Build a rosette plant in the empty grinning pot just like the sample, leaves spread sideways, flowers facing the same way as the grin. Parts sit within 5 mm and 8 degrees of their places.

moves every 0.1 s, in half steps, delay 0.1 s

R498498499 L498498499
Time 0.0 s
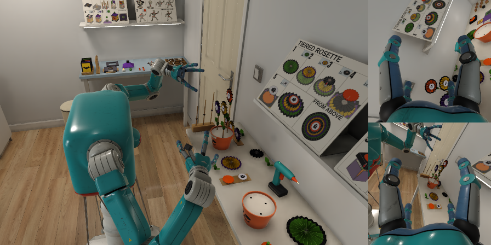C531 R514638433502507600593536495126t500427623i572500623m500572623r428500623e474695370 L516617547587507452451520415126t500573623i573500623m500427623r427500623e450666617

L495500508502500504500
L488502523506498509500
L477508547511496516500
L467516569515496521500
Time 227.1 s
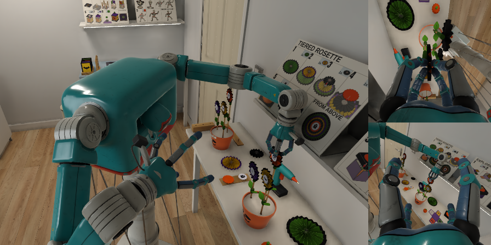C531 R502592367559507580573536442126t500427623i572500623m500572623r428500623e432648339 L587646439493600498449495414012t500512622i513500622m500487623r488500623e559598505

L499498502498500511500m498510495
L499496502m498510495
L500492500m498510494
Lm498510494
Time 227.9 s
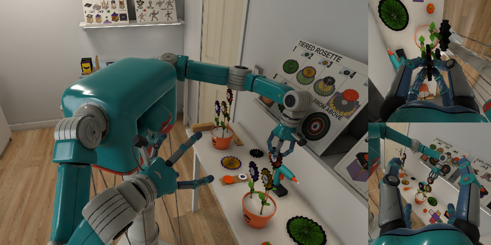C531 R502592367559507580573536442126t500427623i572500623m500572623r428500623e432648339 L587647439486599496450489414012t500512622i513500622m500487622r488500623e559599503

L497502501501500491500m498510495
L496500502503500492500m498510495
Lm498510495
Lm498510495
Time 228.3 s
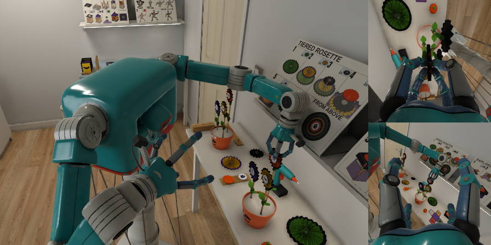C531 R502592367559507580573536442126t500427623i572500623m500572623r428500623e432648339 L587647439490599497449493414012t500512622i513500622m500487622r488500623e559599505

Lm498510495
Lm498510495
Lt500496498i495500498m499506498r507500497
Lt500499500i499500500m500501500r501500500
Lt500501500i501500500m500499500r499500500
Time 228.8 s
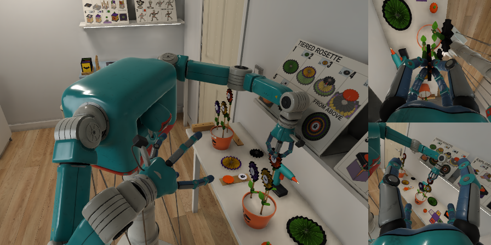C531 R502592367559507580573536442126t500427623i572500623m500572623r428500623e432648339 L587647439491600498449493414012t500512622i513500622m500487622r488500623e559599505

Lt500503500i502500500m500498500r498500500
Lt500504499i503500499m500497499r497500499
Lt500506500i506500500m500494500r494500500
Lt500505500i506500500m500493500r493500500
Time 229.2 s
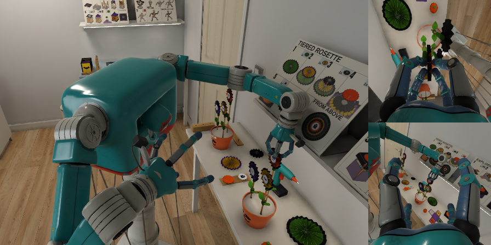C531 R502592367559507580573536442126t500427623i572500623m500572623r428500623e432648339 L587647439491600498449493414019t500516622i516500622m500484622r485500623e559599505

Li504500501m500496501
hold
Lr499500500
Lt500501501
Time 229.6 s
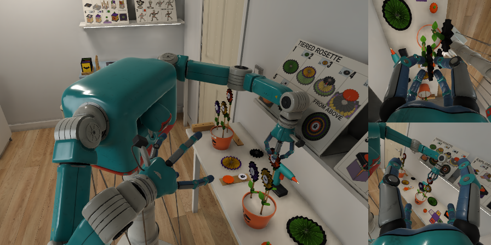C531 R502592367559507580573536442126t500427623i572500623m500572623r428500623e432648339 L587647439490600498449493414028t500520622i521500623m500479623r479500623e559599505

hold
hold
L500474500
L499452502499502497500
L492444509495508492500
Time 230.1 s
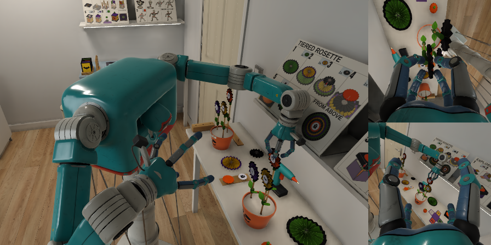C531 R502592367559507580573536442126t500427623i572500623m500572623r428500623e432648339 L587644439491600498449493414029t500521623i521500623m500479623r479500623e559598504

L483450520491514487500
L479464529486520481500
L477484535484524480500
L475496539485526479500
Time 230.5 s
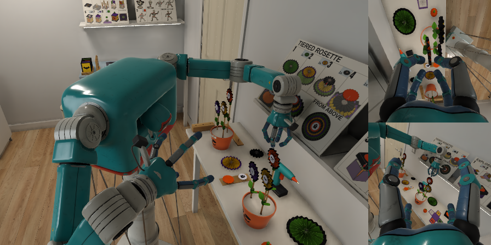C531 R502592367559507580573536442126t500427623i572500623m500572623r428500623e432648339 L583636444503599489436493423029t500521623i521500623m500479623r479500623e562595518

L473502538485526479500
L475506539485526479500
L476510541486526477500
L476514541489526476500
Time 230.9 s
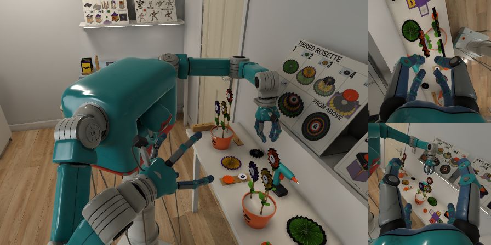C531 R502592367559507580573536442126t500427623i572500623m500572623r428500623e432648339 L579637451514596478424496436029t500521623i521500623m500479623r479500623e563597532

L477520543489526476500
L480526542491526477500
L482530543492526478500
L483534541493528477500
